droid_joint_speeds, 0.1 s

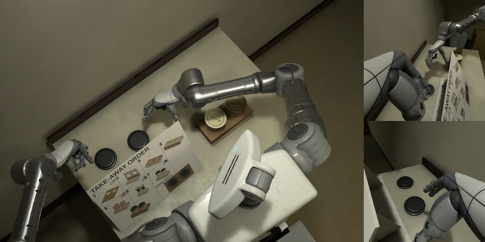R joints 40 38 -62 108 60 -47 31, 529 3 172, -34 30 -89, 70 71 -3, 104, tips 9 -11 133, 26 113 135, 7 112 135, -11 43 71. L joints 29 89 -32 120 125 -54 -12, 467 313 374, -37 -34 -86, -67 74 0, 0, tips 22 -47 87, 19 -51 134, 6 -47 80, -11 -43 71. Torso joints 932. Base. Camera -34 228 1785, 30 -17 -94, -54 -84 -2

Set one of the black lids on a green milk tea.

[0.44, -0.54, -0.18, -0.74, 0.65, -0.01, -0.68, 0.00, 0.000, 0.000, 0.000, 0.000, 0.000, 0.000, 0.000, 0.000, 0.000, 0.000, 0.000, 0.000, 0.00, 0.00, 0.00, 0.00, 0.00, 0.00, 0.00, 1.00, 0.000, 0.000, 0.000, 0.000, 0.000, 0.000, 0.000, 0.000, 0.000, 0.000, 0.000, 0.000, 0.000, 0.000, 0.000, 0.00]
